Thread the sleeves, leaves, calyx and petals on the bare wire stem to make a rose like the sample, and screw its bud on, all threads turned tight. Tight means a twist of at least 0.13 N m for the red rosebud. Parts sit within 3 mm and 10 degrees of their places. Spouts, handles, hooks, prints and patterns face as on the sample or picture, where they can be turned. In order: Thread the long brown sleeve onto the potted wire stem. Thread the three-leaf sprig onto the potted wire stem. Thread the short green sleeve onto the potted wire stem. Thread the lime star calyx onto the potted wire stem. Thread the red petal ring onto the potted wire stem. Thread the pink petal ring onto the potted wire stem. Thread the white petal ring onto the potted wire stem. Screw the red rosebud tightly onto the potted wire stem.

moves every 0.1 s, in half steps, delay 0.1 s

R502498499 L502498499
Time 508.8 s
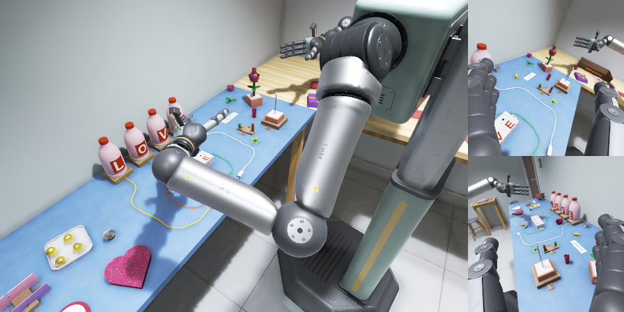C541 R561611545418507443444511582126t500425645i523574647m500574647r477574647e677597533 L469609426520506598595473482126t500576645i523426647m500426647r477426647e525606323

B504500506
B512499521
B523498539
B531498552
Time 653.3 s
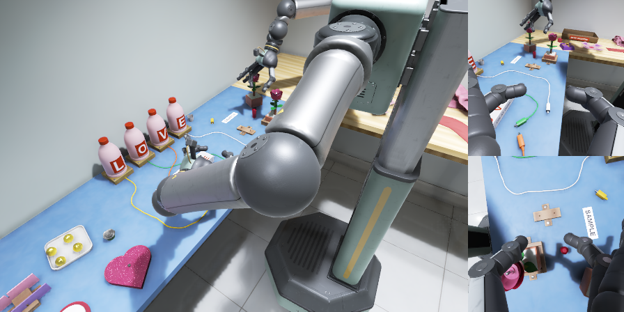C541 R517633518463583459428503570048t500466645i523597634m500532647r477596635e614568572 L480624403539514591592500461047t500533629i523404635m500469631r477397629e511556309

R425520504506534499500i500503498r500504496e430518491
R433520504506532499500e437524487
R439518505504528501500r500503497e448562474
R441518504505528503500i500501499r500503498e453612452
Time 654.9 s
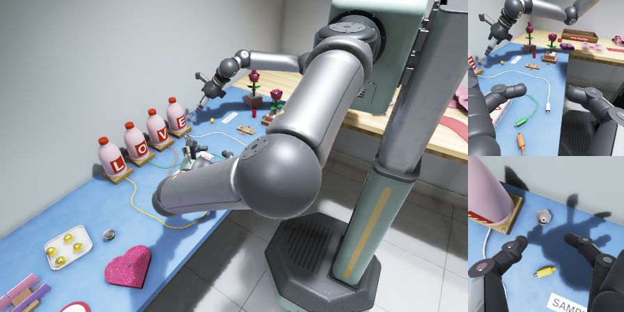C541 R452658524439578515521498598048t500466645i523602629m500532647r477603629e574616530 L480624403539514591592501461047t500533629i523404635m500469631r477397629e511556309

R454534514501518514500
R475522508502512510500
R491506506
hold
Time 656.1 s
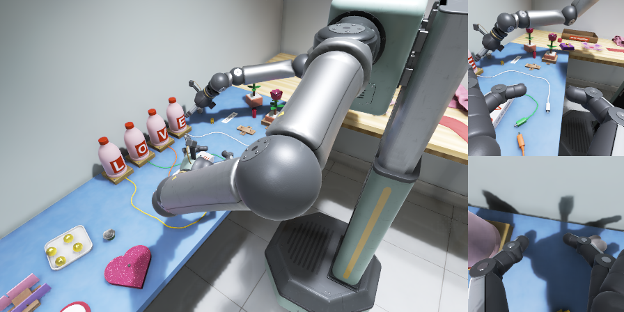C541 R442666528436572525536500593045t500468645i523602629m500530647r477603629e569616527 L480624403539514591592501461047t500533629i523404635m500469631r477397629e511556308

R537492557500510500500t500501500m500500501e527498524
R533496556500510502500m500499500e523500519
R519504541500508500500r500501499e511500510
R508508525500506500500
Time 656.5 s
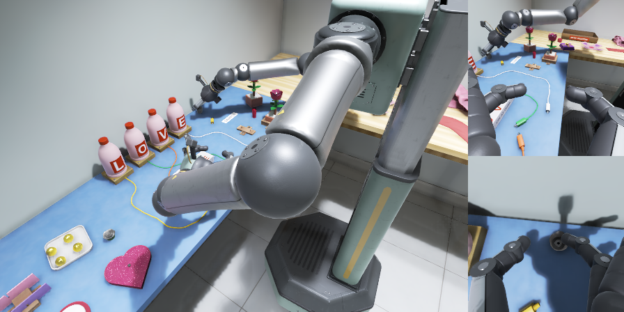C541 R450665540438572530544500590041t500470645i523602630m500528647r477601630e576616531 L480624403539514591592501461047t500533629i523404635m500469631r477397629e511556309

R503506512
hold
Rr500502498
hold
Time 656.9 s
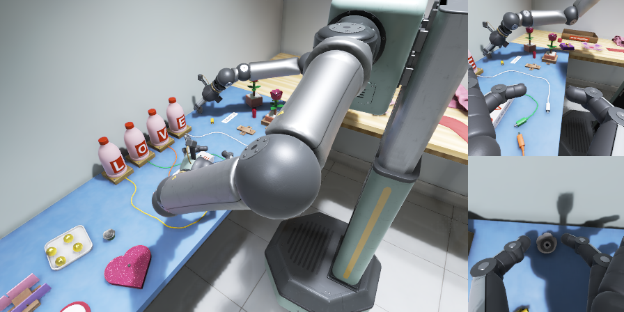C541 R450666543439572532546500589040t500470645i523602630m500528647r477601631e576616532 L480624403539514591592501461047t500533629i523404635m500469631r477397629e511556309

hold
R502506500
R502516500
R504518499
R504516499
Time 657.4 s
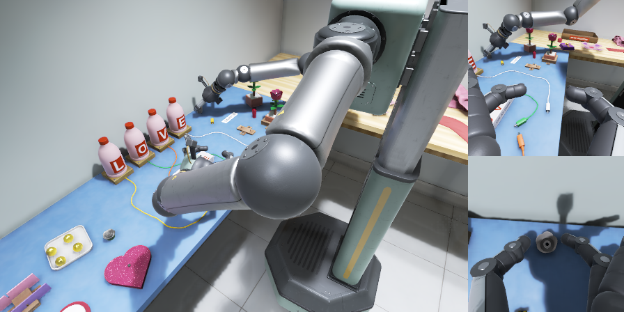C541 R450669543439572532546500589040t500470645i523602630m500528647r477601631e576616531 L480624403539514591592501461047t500533629i523404635m500469631r477397629e511556309

R502508500
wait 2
Rt500502500m500498500r500502498
Rt500505500m500495500
Rt500508500m500492500
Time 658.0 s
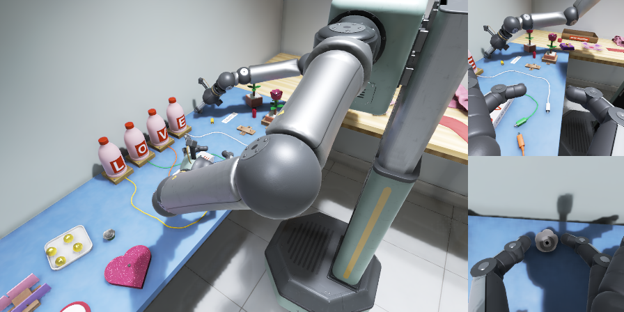C541 R450670543439572532546500589038t500471645i523602630m500527647r477601631e576616531 L480624403539514591592501461047t500533629i523404635m500469631r477397629e511556309

Rt500510500m500495500r500502498
Rt500505500m500495500
Rt500500499m500498499
Rt500502498i500499501m500491497r500501499
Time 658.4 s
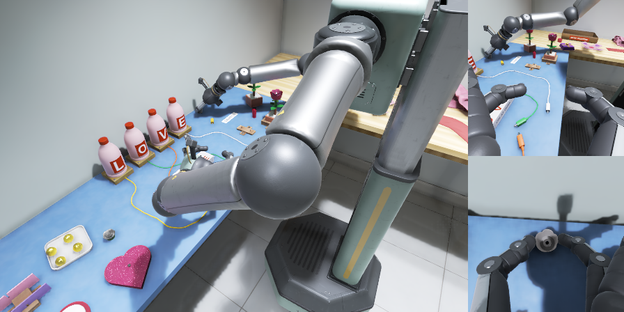C541 R450670543439572532546500589028t500477645i523602630m500523647r477600631e576616531 L480624403539514591592501461047t500533629i523404635m500469631r477397629e511556309

Rt500504499i500495504m500490497r500497502
R502496501t500505499i500493506r500495504
R502484501i500493506m500493498r500495504
R506468499500496498500i500494505r500497502
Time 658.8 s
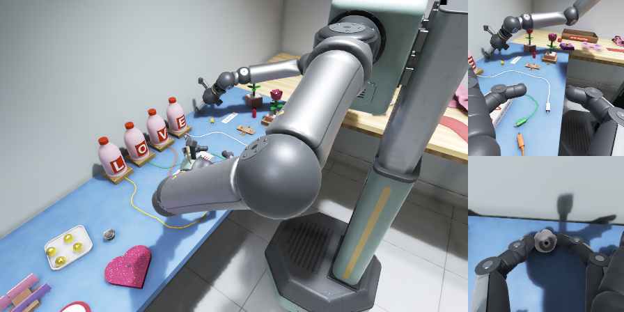C541 R450670543439572532546500589027t500476645i523597634m500520646r477594636e576616531 L480624403539514591592501461047t500533629i523404635m500469631r477397629e511556309

R523450492499486494500
R542440487499476488500e522504513
R562436482500468484500
R575438477498462484500
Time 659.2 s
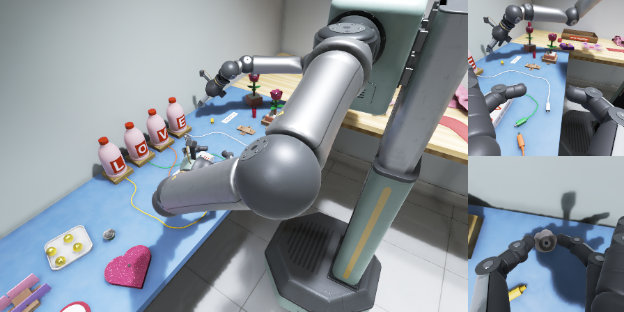C541 R456659541440576524535498594027t500476645i523592638m500520646r477588640e579617533 L480624403539514591592500461047t500533629i523404635m500469631r477397629e511556309

R580446476498458484500
R579452476498458484500i500499500r500503498
R577456477497458488500e493480522
R572460476496456491500e520436594
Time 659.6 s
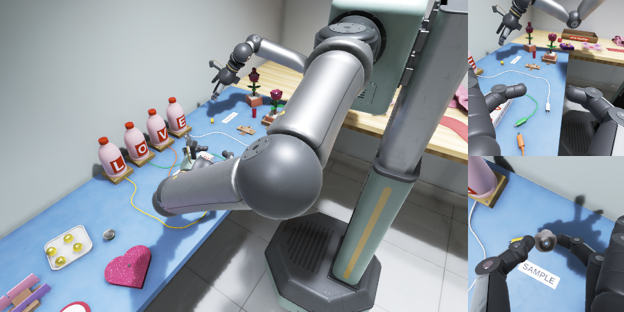C541 R472648535443582506505496600027t500476645i523590639m500520646r477588641e582620530 L480624403539514591592501461047t500533629i523404635m500469631r477397629e511556308

R579464476495454489500e542408626
R589464476494450491500e553408612
R594462470492448494500e563422587
R593464466491448498500e567428568
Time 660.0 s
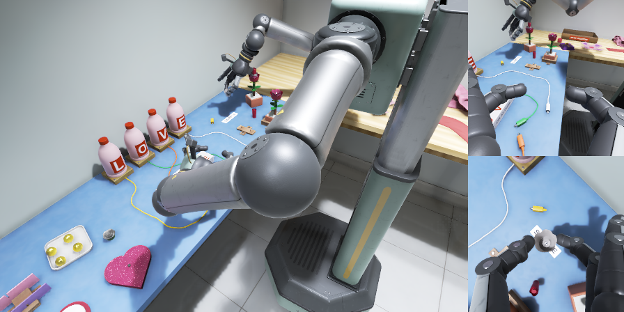C541 R489640529449585485471499596027t500476645i523586642m500520646r477589640e591605551 L480624403539514591592501461047t500533629i523404635m500469631r477397629e511556309

R593464466490446501500e575428560
R593468468489448505500e579428550
R593468468488450509500e583428541
R595472468486452510500e583444527
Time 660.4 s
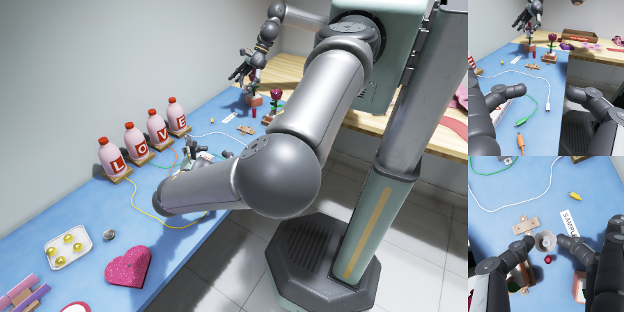C541 R509633522457582463437503578027t500476645i523586642m500520646r477589640e607590564 L480624403539514591592500461047t500533629i523404635m500469631r477397629e511556309

R593476468486456512500
R589482469487462514500
R578490472489470513500
R557498480492478508500
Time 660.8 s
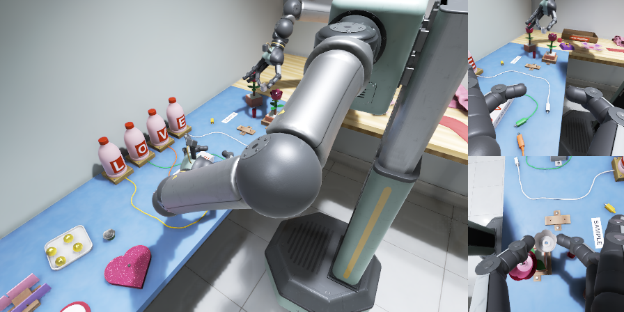C541 R528628515464575444417502556027t500476645i523586642m500520646r477589640e625580568 L480624403539514591592501461047t500533629i523404635m500469631r477397629e511556309

R534500487495488503500
R515500494
hold
R502500500500498500500
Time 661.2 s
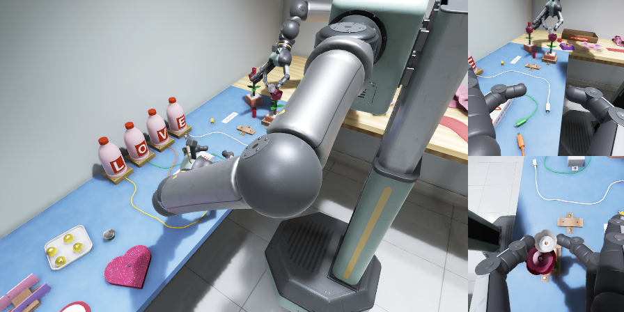C541 R534628513466572439413501549027t500476645i523586642m500520646r477589640e632577567 L480624403539514591592501461047t500533629i523404635m500469631r477397629e511556309

hold
R502498501
R507500504
R519502510
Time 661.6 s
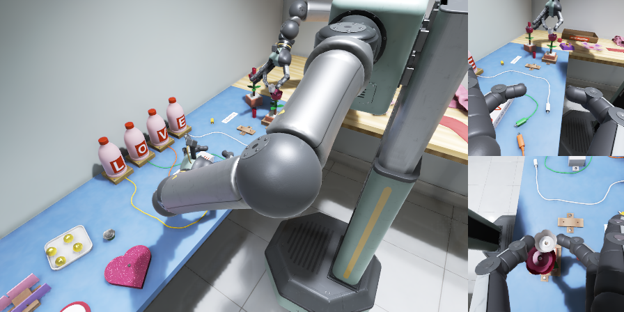C541 R534628513467572439413501549027t500476645i523586642m500520646r477589640e632577567 L480624403539514591592501461047t500533629i523404635m500469631r477397629e511556309

R526506512
R528506514
R523506511
R512504505
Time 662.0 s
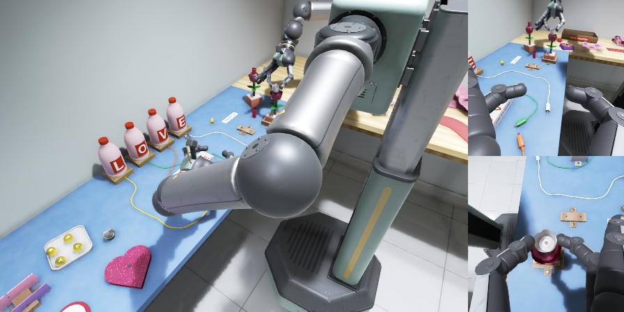C541 R539630516467572439413501549027t500476645i523586642m500520646r477589640e637574567 L480624403539514591592501461047t500533629i523404635m500469631r477397629e511556309

R504504501
hold
R502504500
R502504500
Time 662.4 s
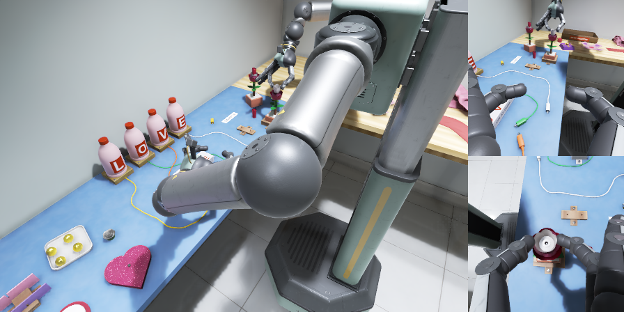C541 R540630516467572439413501549027t500476645i523586642m500520646r477589640e638573567 L480624403539514591592501461047t500533629i523404635m500469631r477397629e511556309

R502506500
R502510500
R502512500
R502512500
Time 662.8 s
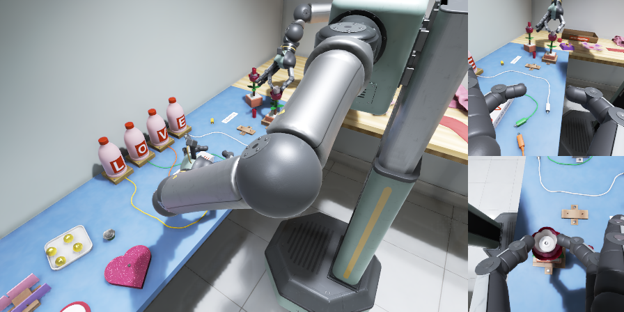C541 R540633516467572439413501549027t500476645i523586642m500520646r477589640e638574567 L480624403539514591592501461047t500533629i523404635m500469631r477397629e511556309

R502508500
hold
hold
Ri500505497m500495499
R502500501500500502500t500502500i500502499m500498500r500501500
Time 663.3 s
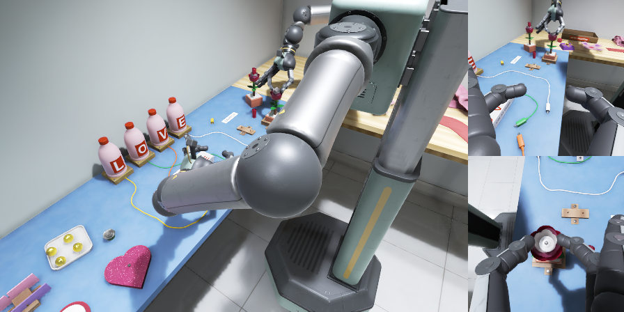C541 R539634516467572439413501549027t500476645i523586642m500520646r477589640e638574567 L480624403539514591592501461047t500533629i523404635m500469631r477397629e511556309

Rt500499500i500499500m500501500
R502496500500498502500i500498501
R502484500505492505500t500499500r500500501
R502472500511484512500t500499500i500498502m500501500r500498501
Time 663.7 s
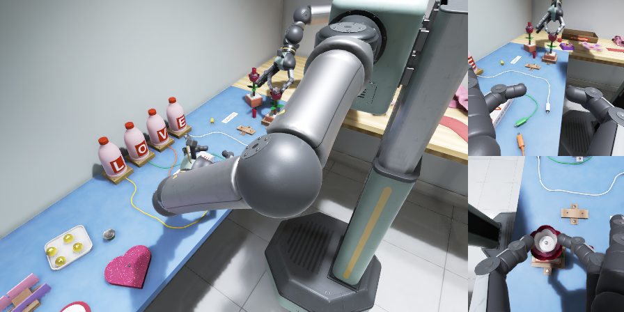C541 R539634516467572439412499547030t500475645i523586642m500522647r477590639e638574566 L480624403539514591592501461047t500533629i523404635m500469631r477397629e511556309

R502466500522466523500t500497500i500500501m500503500r500501499
R502464500534448535500i500501499
R498464499539434542500i500506496r500506496
R496466501541428541500t500499500i500512492r500507495e464494511
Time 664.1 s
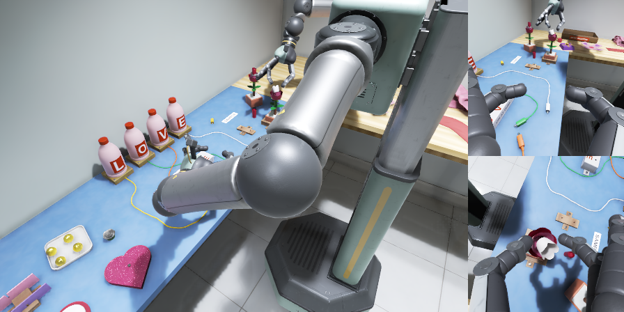C541 R539627516469577444405474517034t500473645i523585642m500524647r477586642e636572568 L480624403539514591592501461047t500533629i523404635m500469631r477397629e511556309

R493472504541426539500i500512492m500501500r500513491e456478515
R489476505540424537500i500511492r500510493e454468516
R485480506538422538500i500505496e454458516
R484486508537420534500i500504496e454454514
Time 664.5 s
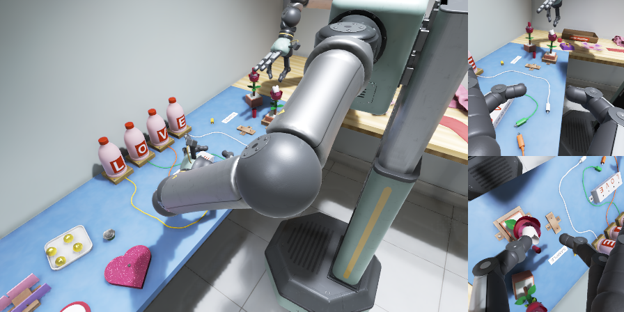C541 R537621517474584453425452455036t500472645i523598633m500525647r477595635e627568570 L480624403539514591592501461047t500533629i523404635m500469631r477397629e511556309

R482490511537418532500i500504497r500505495e447452511
R478492512534418531500r500505495e451450508
R476496512532418529500e449450509
R476498512531416525500i500504496e447448501
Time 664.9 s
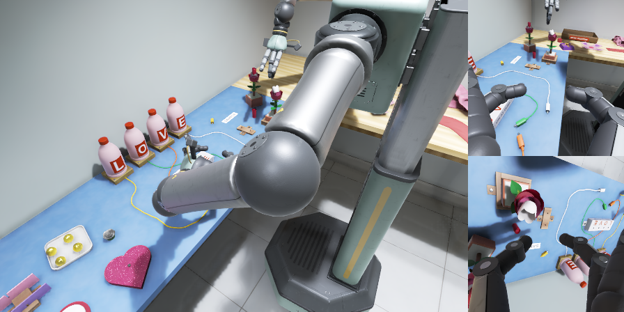C541 R532620520480590462479458412036t500472645i523600632m500526647r477600631e617558573 L480624403539514591592500461047t500533629i523404635m500469631r477397629e510556309

R476502512531414523500i500503497e444450500
R476506512530414521500i500503497e446454497
R476508512528416520500i500502498e449458494
R478510512527414518500e446464489
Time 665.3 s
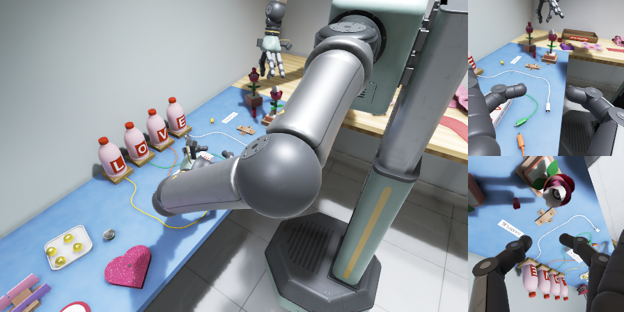C541 R527621523486595472543481412036t500472645i523600631m500526647r477602629e606547573 L480624403539514591592501461047t500533629i523404635m500469631r477397629e511556309

R480514509526414514500e446462489
R482516509523414511500e445466485
R482520511521414509500e447480485
R482528511520416507500e449490486
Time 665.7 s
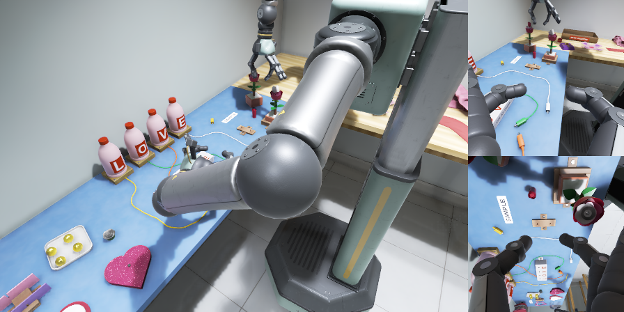C541 R522624525491598482589499454036t500472645i523599632m500526647r477602629e595539570 L480624403539514591592501461047t500533629i523404635m500469631r477397629e511556309

R484534508518420506500
R487540505516422504500
R491550504515424502500
R493560506515428500500
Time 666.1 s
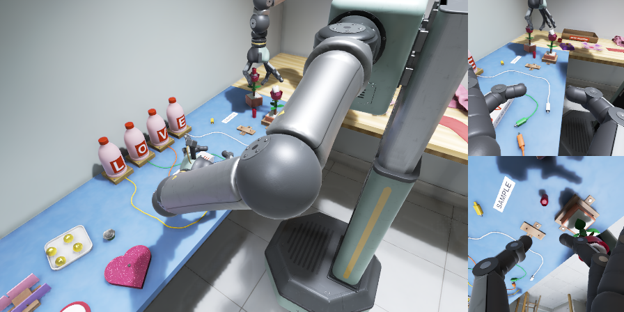C541 R518632527496600491599505513036t500472645i523599632m500526647r477602629e584538567 L480624403539514591592501461047t500533629i523404635m500469631r477397629e511556309

R495568503512436499500
R494574501510444498500e454524483
R496580501506464499500e464540486
R499580502502486500500
